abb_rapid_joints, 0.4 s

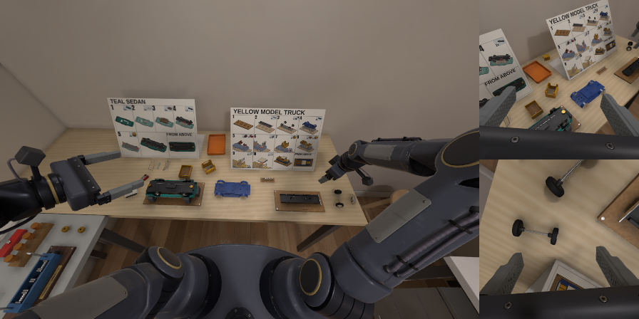R joints 18 23 -8 105 -14 30 124, 467 -386 882, 27 1 -96, -61 78 -16, 94. L joints 51 -27 -7 123 50 82 60, 291 304 1144, 71 -55 -44, -66 -74 -13, 110. Torso joints 489. Base. Camera 47 2 1497, 63 2 -78, 3 -100 0
T_ROB_R: MoveAbsJ [18.0,23.4,-7.9,104.8,-14.1,30.1,124.4], vmax, fine, tool0;
T_ROB_R: g_MoveTo 93.9;
T_ROB_L: MoveAbsJ [51.5,-27.0,-7.1,122.8,50.0,82.0,60.0], vmax, fine, tool0;
T_ROB_L: g_MoveTo 110.0;
Set_torso [488.9];
Set_base [0.0,0.0,0.0];

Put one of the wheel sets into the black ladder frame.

T_ROB_R: MoveAbsJ [32.8,30.3,0.7,93.9,0.6,33.8,120.0], vmax, fine, tool0;
Set_base [-0.1,0.0,0.0];
